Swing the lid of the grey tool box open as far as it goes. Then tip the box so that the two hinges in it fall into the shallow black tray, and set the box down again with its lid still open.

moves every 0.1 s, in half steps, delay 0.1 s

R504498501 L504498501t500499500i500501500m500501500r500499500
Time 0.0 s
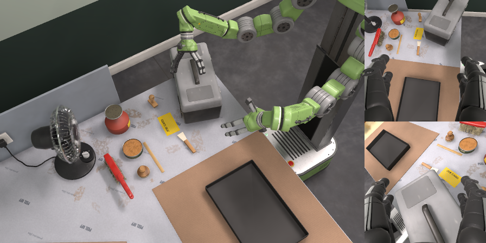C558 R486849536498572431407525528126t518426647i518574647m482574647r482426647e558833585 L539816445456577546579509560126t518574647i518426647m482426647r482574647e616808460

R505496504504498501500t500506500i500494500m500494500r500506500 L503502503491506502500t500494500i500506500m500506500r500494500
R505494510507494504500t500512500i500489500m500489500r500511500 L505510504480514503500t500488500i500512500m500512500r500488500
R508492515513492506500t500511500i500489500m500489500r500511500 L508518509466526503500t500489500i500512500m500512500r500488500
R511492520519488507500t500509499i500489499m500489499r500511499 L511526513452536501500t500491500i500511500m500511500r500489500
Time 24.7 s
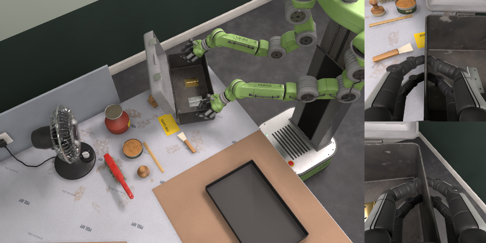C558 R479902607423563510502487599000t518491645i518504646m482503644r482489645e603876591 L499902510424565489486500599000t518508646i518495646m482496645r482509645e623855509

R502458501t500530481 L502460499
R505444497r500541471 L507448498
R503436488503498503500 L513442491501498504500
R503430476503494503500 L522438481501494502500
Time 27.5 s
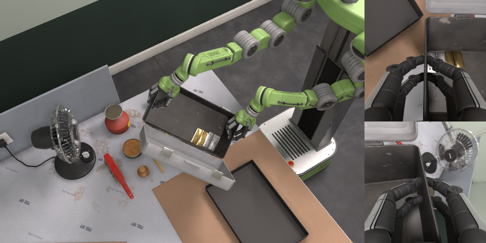C558 R449830480429567477430435528000t518490645i518503646m482503644r482490644e553810540 L534877464446579472416450522000t518507646i518494646m482496645r482509645e640854498

L503492503496500501500i500544460r500458469
R508490500499498504500 L506492500495498503500
R525476472499492510500 L512500489497492510500
R543460437501486519500i500456459 L517510476499486516500
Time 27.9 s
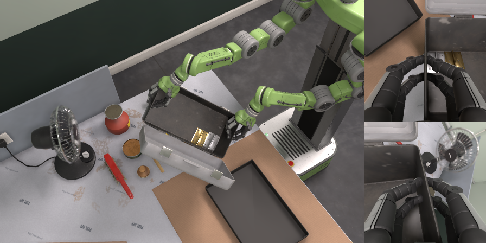C558 R448830480429566477430434527000t518490645i518504646m482503644r482489644e553811541 L534877463445578471416449522000t518507646i518494646m482496645r482509645e639857498

R566446400502478528500 L523520463501480525500
R582438376503472534500 L522526452501474534500
R594436361503470538500 L517530449502470538500
R598440362503468540500 L509530446502470538500
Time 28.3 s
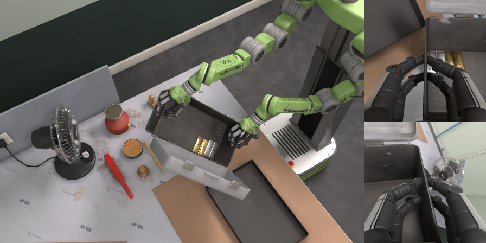C558 R461820458422553467440422516000t518490645i518503646m482503644r482489644e560812533 L537883455436568464425434508000t518507646i518494646m482495645r482508645e646864498

R601444365503468540500 L501528446502468538500
R604448372503468540500 L492526448502468538500
R606452379505468541500 L485520450501470540500i500545459m500539469r500459470
R610456386505468541500 L481516451501470540500
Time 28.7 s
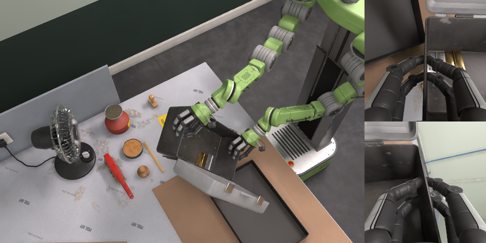C558 R480810428419533451462408502000t518490645i518503646m482503644r482489644e571813522 L536891442429552452446417490000t518507645i518494646m482495645r482508645e652872499

R612458401503470540500 L480508455502470538500
R615460412503472540500i500455458m500463471 L479500458502472536500
R617462426503472538500 L478490462502474538500
R619462434503474538500 L475484464502476538500
